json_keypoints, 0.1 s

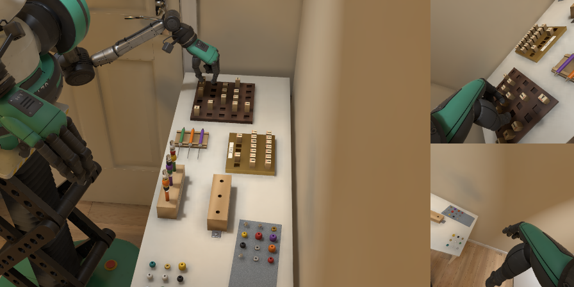R 368 -307 479, -1 0 -100, 100 0 -1, 96, tips 15 -12 123, 21 106 124, 4 106 125, -13 107 122, -28 104 102. L 338 504 97, 1 9 -100, -100 -3 -1, 11, tips 15 -28 125, 15 -66 126, 6 -43 74, -10 -40 66, -21 -39 60. Base. Camera 795 -789 1036, -24 71 -66, 95 31 0
{"right": {"points": [368.6, -307.6, 598.9, 309.6, -307.5, 479.4, 425.6, -307.4, 478.3], "thumb": [15.0, -12.1, 123.1], "index": [21.1, 105.7, 124.2], "middle": [4.0, 106.3, 125.3], "ring": [-12.5, 106.7, 121.6], "little": [-28.1, 104.4, 102.2]}, "left": {"points": [337.3, 493.4, 216.4, 322.3, 503.8, 96.8, 353.6, 504.7, 97.1], "thumb": [15.4, -28.4, 124.7], "index": [14.9, -66.1, 126.0], "middle": [6.4, -43.3, 73.8], "ring": [-9.7, -40.2, 65.7], "little": [-21.4, -39.1, 59.7]}, "base": [0.0, 0.0, 0.000]}

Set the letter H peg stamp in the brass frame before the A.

{"right": {"points": [368.6, -307.5, 598.9, 309.6, -307.4, 479.4, 425.5, -307.4, 478.4], "thumb": [14.9, -12.0, 123.1]}, "left": {"points": [312.7, 528.3, 205.0, 295.5, 538.7, 85.7, 326.2, 543.6, 85.7], "thumb": [15.6, -28.2, 124.7], "index": [14.8, -65.8, 125.9], "middle": [6.2, -43.6, 73.7], "ring": [-9.7, -40.3, 65.3], "little": [-21.3, -39.1, 59.0]}, "base": [0.0, 0.1, 0.000]}
